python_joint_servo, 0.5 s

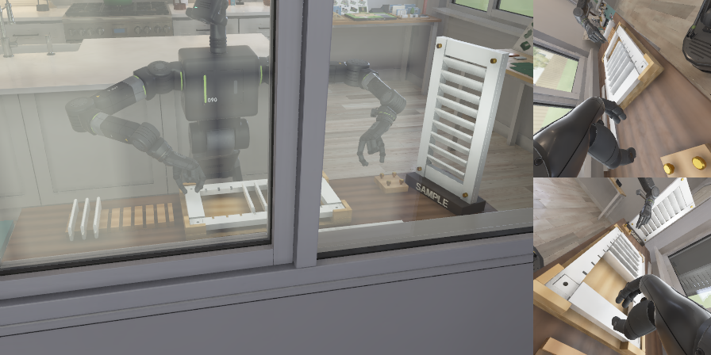R joints 70 61 -72 105 106 -52 -57, 464 -186 880, 20 11 -97, 7 99 12, 23, tips 15 28 124, 24 65 126, 6 65 125, -10 41 66, -22 40 58. L joints 67 84 -67 87 126 -61 -101, 463 459 906, 42 5 -91, -12 99 0, 53, tips 15 -13 124, 24 -81 126, 6 -81 125, -10 -40 66, -22 -39 59. Torso joints 256. Base. Camera 1936 -357 1653, -86 25 -45, 27 96 1
right.servo_j([1.222, 1.065, -1.261, 1.830, 1.848, -0.906, -0.992])
right.gripper.move(0.023)
right.move_thumb(0.015, 0.028, 0.124)
right.move_index(0.024, 0.065, 0.126)
right.move_middle(0.006, 0.065, 0.125)
right.move_ring(-0.010, 0.041, 0.066)
right.move_little(-0.022, 0.040, 0.058)
left.servo_j([1.165, 1.470, -1.176, 1.523, 2.195, -1.059, -1.756])
left.gripper.move(0.053)
left.move_thumb(0.015, -0.013, 0.124)
left.move_index(0.024, -0.081, 0.126)
left.move_middle(0.006, -0.081, 0.125)
left.move_ring(-0.010, -0.040, 0.066)
left.move_little(-0.022, -0.039, 0.059)
torso.move(0.256)
base.move(0.000, 0.000, 0.000)

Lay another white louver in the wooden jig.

right.servo_j([1.178, 1.262, -1.199, 1.697, 2.045, -1.064, -1.340])
right.move_thumb(0.015, 0.027, 0.124)
right.move_index(0.024, 0.066, 0.126)
right.move_ring(-0.010, 0.041, 0.065)
right.move_little(-0.021, 0.039, 0.060)
left.servo_j([1.166, 1.470, -1.176, 1.524, 2.194, -1.060, -1.755])
left.gripper.move(0.054)
left.move_index(0.024, -0.080, 0.125)
left.move_middle(0.006, -0.081, 0.126)
left.move_ring(-0.010, -0.039, 0.066)
left.move_little(-0.021, -0.039, 0.059)
